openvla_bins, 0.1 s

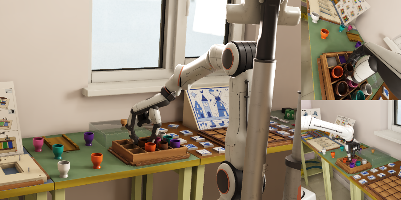R -29 152 1777, -7 97 23, -96 -13 25, 36, tips 21 35 177, 34 92 179, 9 94 179, -14 61 79, -31 59 72. Base. Camera 1382, 4 -97 -22

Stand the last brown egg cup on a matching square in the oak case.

127 121 125 128 128 128 112 128 124 128 128 132 128 128 132 128 128 128 128 127 128 128 128 128 128
